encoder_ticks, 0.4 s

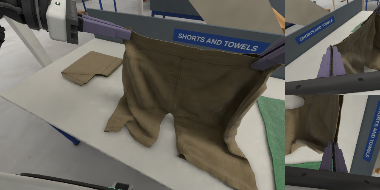R joints 168 45 -125 126 -65 77 -9, 395 -204 1113, 53 -6 -85, 82 -22 53, 3. L joints 53 53 -20 122 -86 64 -7, 481 112 1118, 48 -80 -36, -87 -50 -6, 4. Torso joints 282. Base. Head 9 49. Camera 147 12 1249, 65 10 -75, 15 -99 0
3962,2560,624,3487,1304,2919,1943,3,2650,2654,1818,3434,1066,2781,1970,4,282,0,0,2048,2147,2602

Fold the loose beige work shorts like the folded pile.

3907,2571,644,3475,1266,2931,1950,2,2666,2634,1786,3412,1036,2787,1979,0,279,0,0,2048,2146,2602
